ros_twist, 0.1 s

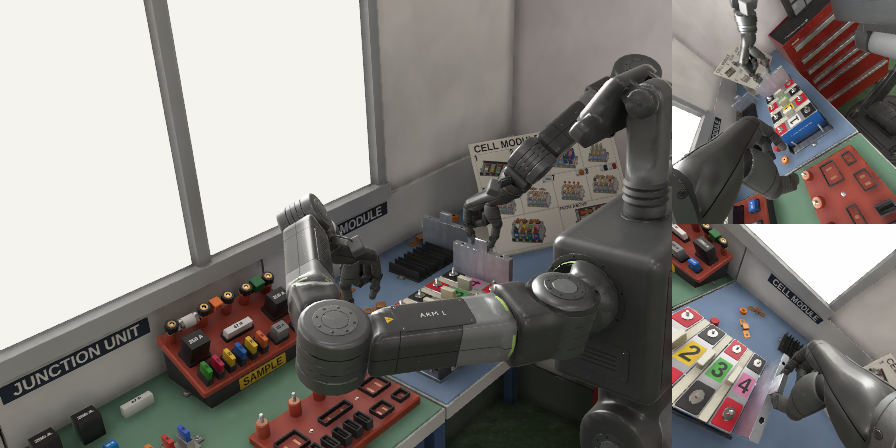R 393 -119 1038, 0 -1 -100, 100 1 0, 15, tips 15 26 124, 15 68 125, 7 45 62, -10 42 56, -22 41 51. L 408 233 1052, 0 0 -100, -1 100 0, 24, tips 15 -19 124, 15 -74 126, 6 -43 74, -10 -40 66, -22 -39 59. Base. Camera -412 1020 1724, 68 -61 -41, -69 -72 -8

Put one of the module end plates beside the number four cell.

right_twist: {linear: {x: 0.001, y: -0.001, z: -0.010}, angular: {x: 0.00, y: 0.00, z: 0.00}}
right_gripper: {position: 0.000}
right_thumb: {thumb_x: 0.000, thumb_y: 0.000, thumb_z: 0.000}
right_index: {index_x: 0.000, index_y: 0.000, index_z: 0.000}
right_middle: {middle_x: 0.000, middle_y: 0.000, middle_z: 0.000}
right_ring: {ring_x: 0.000, ring_y: 0.000, ring_z: 0.000}
right_little: {little_x: 0.000, little_y: 0.000, little_z: 0.000}
left_twist: {linear: {x: 0.000, y: 0.000, z: 0.000}, angular: {x: 0.00, y: 0.00, z: 0.00}}
left_gripper: {position: 0.025}
left_thumb: {thumb_x: 0.000, thumb_y: 0.000, thumb_z: 0.000}
left_index: {index_x: 0.000, index_y: 0.000, index_z: 0.000}
left_middle: {middle_x: 0.000, middle_y: 0.000, middle_z: 0.000}
left_ring: {ring_x: 0.000, ring_y: 0.000, ring_z: 0.000}
left_little: {little_x: 0.000, little_y: 0.000, little_z: 0.000}
cmd_vel: {linear: {x: 0.000, y: 0.000}, angular: {z: 0.00}}
